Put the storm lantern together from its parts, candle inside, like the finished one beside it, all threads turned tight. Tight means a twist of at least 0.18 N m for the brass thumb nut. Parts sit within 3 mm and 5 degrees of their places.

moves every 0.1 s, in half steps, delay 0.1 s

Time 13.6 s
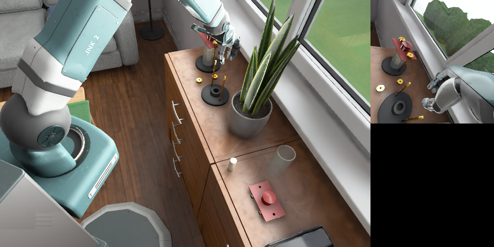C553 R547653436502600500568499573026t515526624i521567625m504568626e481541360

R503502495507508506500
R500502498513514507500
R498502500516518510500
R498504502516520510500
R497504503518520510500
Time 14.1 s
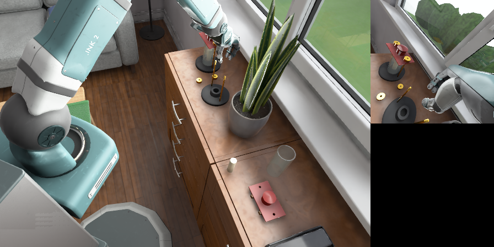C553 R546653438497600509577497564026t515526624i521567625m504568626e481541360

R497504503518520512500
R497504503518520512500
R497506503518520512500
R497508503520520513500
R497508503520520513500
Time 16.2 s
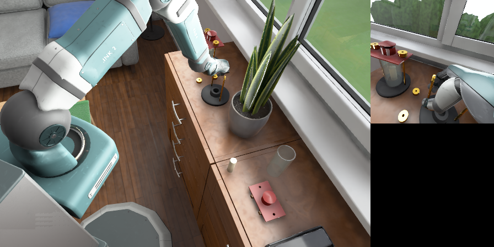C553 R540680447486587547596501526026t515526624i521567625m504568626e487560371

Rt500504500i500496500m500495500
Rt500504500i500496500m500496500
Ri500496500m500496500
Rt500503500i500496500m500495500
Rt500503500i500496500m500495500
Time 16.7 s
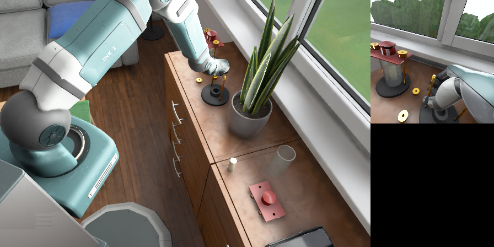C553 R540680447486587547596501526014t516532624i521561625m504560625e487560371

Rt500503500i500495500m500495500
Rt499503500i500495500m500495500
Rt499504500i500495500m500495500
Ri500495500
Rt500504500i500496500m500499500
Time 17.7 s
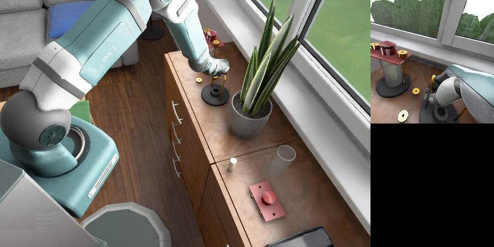C553 R540680447486587547596501527000t515538624i521551625m504552625e487560371

Ri500495498
hold
hold
hold
hold
R504498493
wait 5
R505500487
R504500482
R505500479
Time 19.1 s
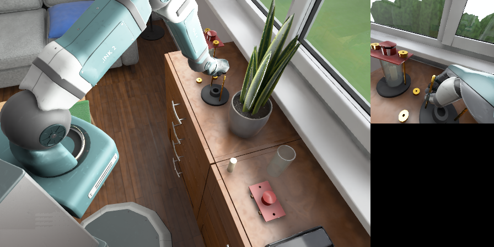C553 R539680447486587547596501527000t515538624i522551625m503551626e487560371

R503498476t500510496i499493497m501495497
R504500474500500502500t500511496i498491497
R506500475500502502500i498490496
R506502473m500499500
R504502472
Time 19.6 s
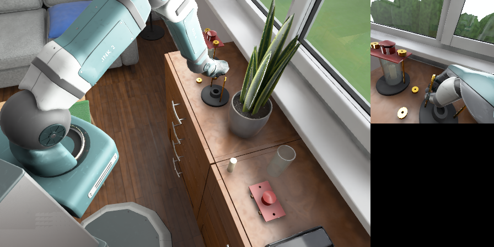C553 R539680444486587547597501526000t516540623i521553626m504547623e487559370

R504500474
R504500474
R504500474
R504500474
R504502474
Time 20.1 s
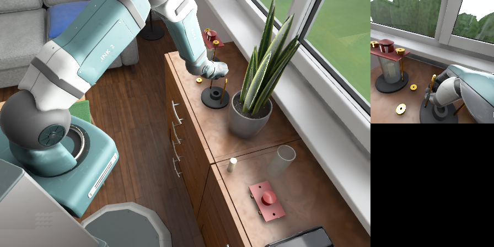C553 R538679442487587547597501525000t515540623i521552626m504546624e487557370

R504502474502502500500
R504502474
R504502474
R502502474
R502502474
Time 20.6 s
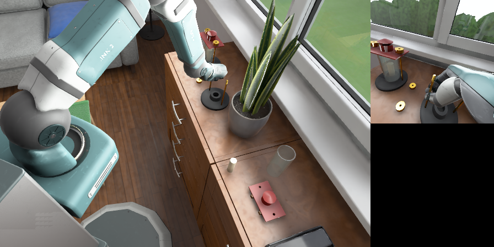C553 R537680439487587548597501525000t515540623i521552626m504546624e487556369

R502500474
R502500474500500502500
R501502476
R503502476
R501500478
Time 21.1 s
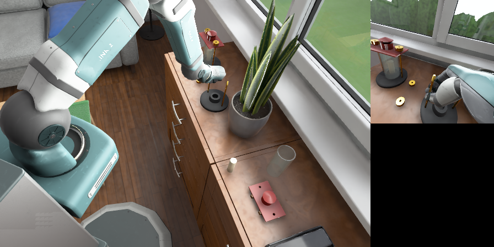C553 R535680436487587547597501524000t515540623i521552626m504546624e487555368

R501500478
R499500477t502511496
R501500478
R499500479
R499500479
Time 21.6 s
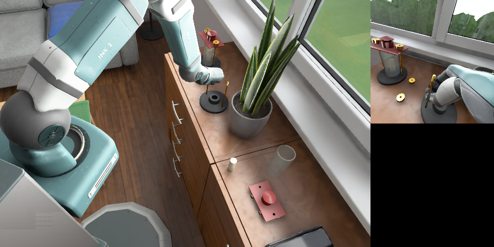C553 R533680434487587547597501524000t514540623i521552626m504546623e486554368

R498500481
R498500481
R496500481
R494500480500498500500
R494500480
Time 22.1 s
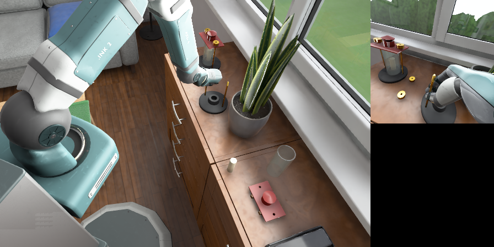C553 R531680432487587547597501524000t515541623i521553626m504547624e486553367

R496500483
R496500483t502509497
R494500482
R493500484
R493500484500498500500
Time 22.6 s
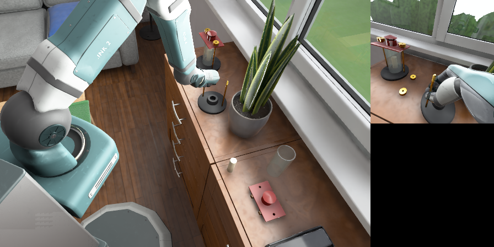C553 R528680430487587547597501525000t516542623i521554626m504547624e485552367

R491500484
R491500484
R491500486
R493500486502498500500t500507498m500498499
hold
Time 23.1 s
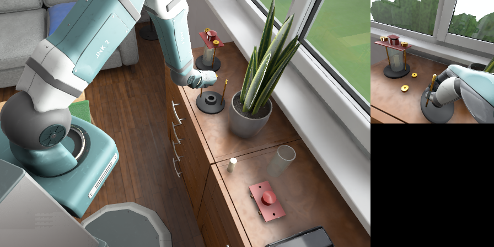C553 R526680429486587547597501526000t516543623i521554626m504547624e484551367

Rt500506498
Ri499487495
R502502490
Rt500505498i499490496
Rt500502499i500497499m501500500
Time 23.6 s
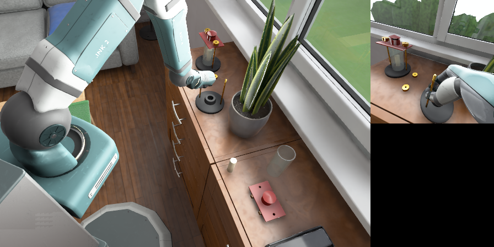C553 R525680429487587547596501526000t516542623i521553626m504546623e484551367

Rt500499500i500502500m500502500
Rt500497500i500504500m500504500
Rt500495500i499505499m499506500
Rt499486501i500514499m499517501
Ri500514499m500518501
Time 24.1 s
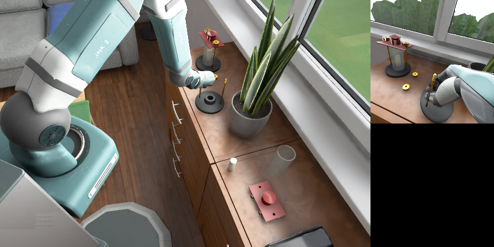C553 R524680429486587547596501527000t516540623i521558626m504549623e484551367

Ri500510499m500519501
Rt500496500i500501500m501511501
Rt500498500m500503501
Rm500498501
Ri500498500m500497501
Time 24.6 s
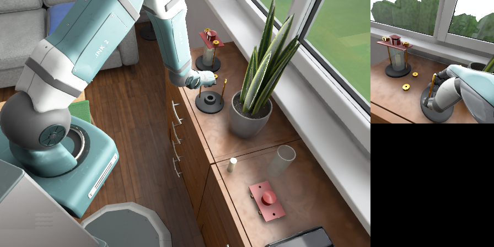C553 R524680429486587547596501527027t515527624i521569625m504571624e484551367

hold
hold
R506478491
R506452491
R506428491
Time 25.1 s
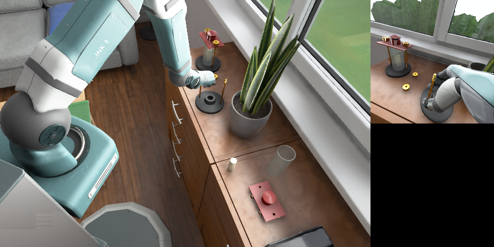C553 R524678429486587547596501527026t515527624i521567625m504568625e483550367

R507416489
R508416490
R509428486
R513452470496500499500
R518476449493498496500
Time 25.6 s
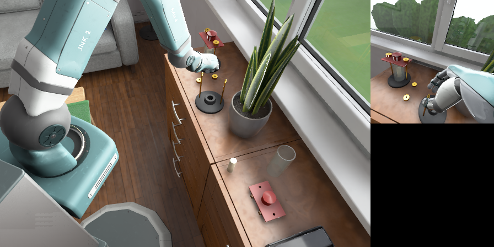C553 R525658428487587547596500526026t515527624i521567625m504568625e476536357

R523502425491498494500
R527520408490498492500t500493500i500507500m500506500
R530530394486500491500t500491500i500509500m500509500
R531532388486500491500
R532532384484500490500
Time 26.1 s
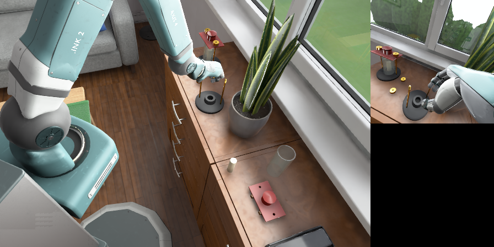C553 R528659411492592539596497527036t515522624i521572625m504572625e477532350

R534532383483500492500
R538530384483502494500
R543530382483502494500
R547530381480502496500
R549530382480502498500
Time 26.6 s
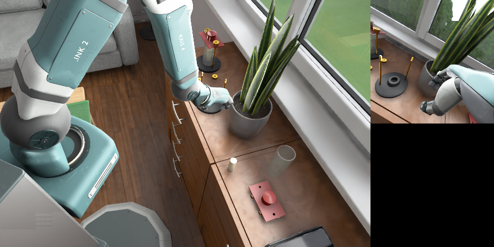C553 R535666385500597524596494526043t515518624i521576625m504577625e485533343

R553528381482502500500
R553528381482502500500
R552528385483502502500
R549526390485502503500
R540520404487502501500
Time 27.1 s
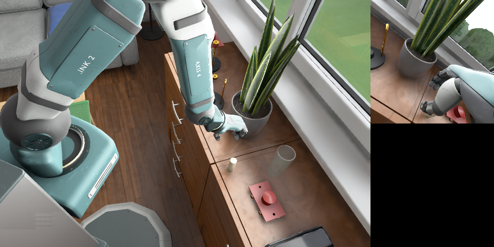C553 R546674360500600507597498524043t515518624i521576625m504577625e494537334

R529516418491500502500
R519510443
R511504461
hold
hold
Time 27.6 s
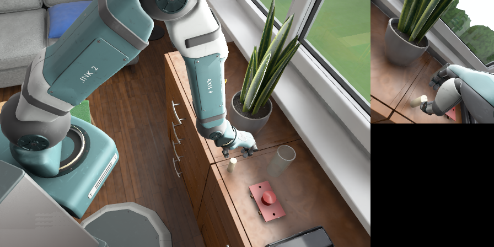C553 R551677349499600499597501523043t515518624i521576625m504577625e498540328

hold
hold
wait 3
R505514470502500500500
R505528466
R505540468
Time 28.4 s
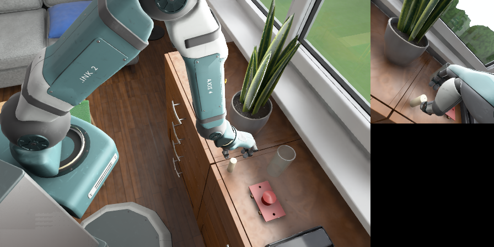C553 R551678348499600499597501523043t515518624i521576625m504577625e498540328

R506544473
R506540475502498498500
R506530475
R503516476
hold
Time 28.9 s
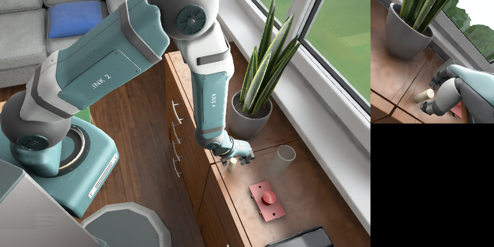C553 R551687347500600499597500522043t515518624i521576625m504577625e505548329

R505502477
Rt500506500i500496500m500495500
hold
Ri500496500m500495500
Rt500504500i500496500m500495500
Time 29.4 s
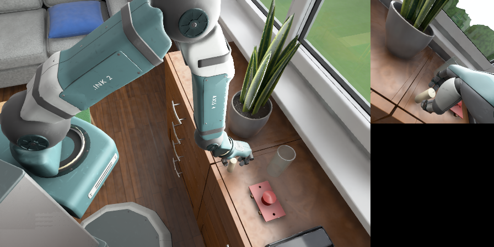C553 R551688347500600499597500522035t515523624i521573625m504572625e505549329

Rt500503500i500496500m500495500
Rt500503500i500496500m500495500
Rt500503500i500496500m500495500
Rt500503500i500496500m500495500
Rt500504500i500496500m500495500
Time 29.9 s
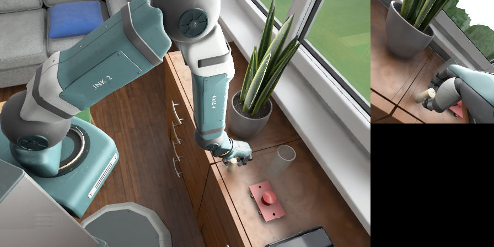C553 R551688347500600499597500522024t515527624i521567625m504565625e505549329

Rt500504500i500496500m500495500
Rt500504500i500496500m500495500
Rt500501500i500496500m500495500
Ri501500500m500499500
Rt500506498i500497499m500499499
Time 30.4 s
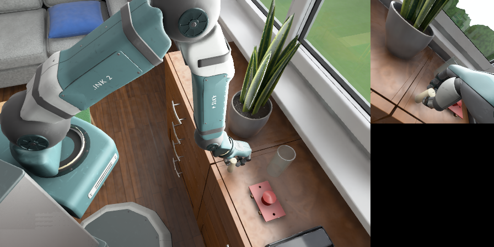C553 R551688347500600499597500522017t515529625i521562626m504559626e505549329

Rt501512497i500495498m500498498
Rt501514496i499492498m500496498
hold
Ri499492497m501495498
R505500477i500491497
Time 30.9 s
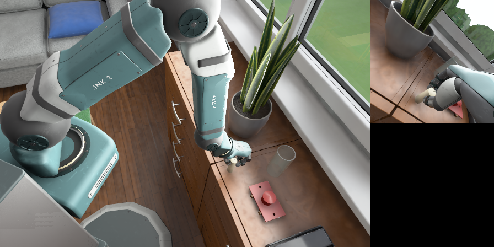C553 R551688347500600499597500522014t515532624i521562625m504559625e505549329

R505492477
R503484476
R504478474
R504478474
R505486477
